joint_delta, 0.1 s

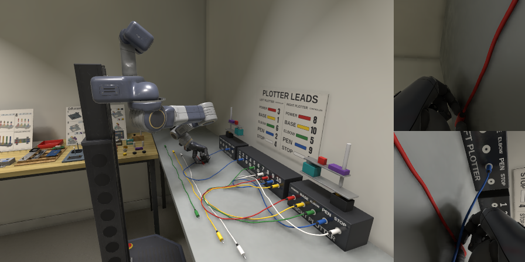R joints -31 82 -118 71 62 -104 97, 382 65 0, 2 -60 -80, 100 -2 4, 0, tips 17 36 105, 19 58 107, 7 43 71, -10 40 63, -21 39 57. L joints 88 70 -90 37 98 -20 -78, 397 823 2, 3 66 -75, -100 0 -4, 4, tips 18 -31 106, 19 -56 108, 6 -43 74, -10 -40 66, -22 -39 60. Torso joints 528. Base. Camera 42 -918 486, 28 92 -27, 95 -30 -1

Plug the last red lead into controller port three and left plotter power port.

R498497499497502502498499t503518489i503482489m500500498r500500498l500501498 L499497501495502498494497t501496499i501505498m500500500r500500500l500500500 B500500500
